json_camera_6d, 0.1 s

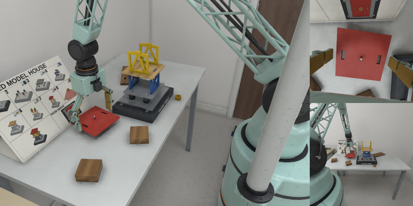R -273 73 1108, -1 83 55, 56 -45 69, 176. Base. Camera 722, 1 -83 -55
{"arm": {"position": [-0.273, 0.073, 1.108], "rotation": [-0.826, -0.318, 0.465, 0.564, -0.453, 0.691], "gripper": 0.176}, "base": [0.000, 0.000, 0.000]}

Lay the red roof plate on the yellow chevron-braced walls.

{"arm": {"position": [-0.273, 0.082, 1.114], "rotation": [-0.826, -0.321, 0.464, 0.564, -0.453, 0.691], "gripper": 0.176}, "base": [0.000, 0.000, 0.000]}
